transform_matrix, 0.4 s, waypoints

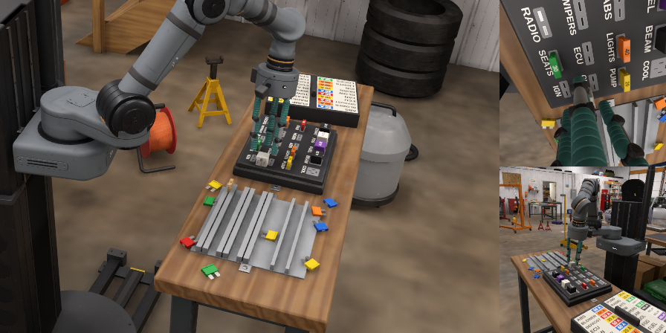R 515 105 82, -3 -17 -98, 93 35 -9, 44. Base. Camera 499 -1274 927, -1 83 -55, 99 8 11
matrix: -0.358 0.933 -0.034 0.515 0.922 0.348 -0.171 0.105 -0.148 -0.092 -0.985 0.082; gripper: 0.044
base: 0.000 0.000 0.000

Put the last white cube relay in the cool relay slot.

matrix: -0.339 0.941 -0.015 0.515 0.927 0.331 -0.177 0.105 -0.162 -0.074 -0.984 0.061
